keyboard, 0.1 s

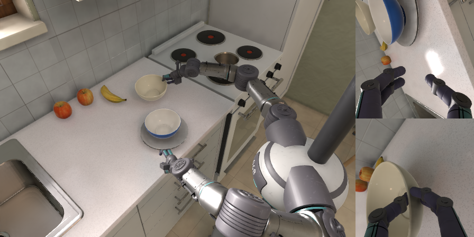R -65 718 927, -72 62 31, 69 62 38, 2, tips 0 -7 95, 8 0 94, -8 11 97. L -52 689 472, -42 60 68, 2 75 -66, 23, tips 0 18 96, 8 -16 96, -8 -16 96. Camera 812, 0 72 69, 100 1 0

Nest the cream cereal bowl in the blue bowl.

R> r5 s1 x2
